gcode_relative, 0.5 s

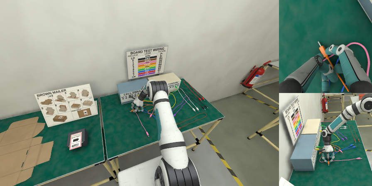R 688 -8 863, -3 50 -87, 5 -86 -50, 39, tips 0 28 100, 12 -3 144, 16 22 109, -16 22 108, -12 -2 144. Base. Camera 22 159 1731, 69 -24 -68, -32 -95 0

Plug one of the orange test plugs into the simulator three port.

M100 (index) -5.9 1.4 -3.3
M100 (little) 5.8 -0.3 -3.3
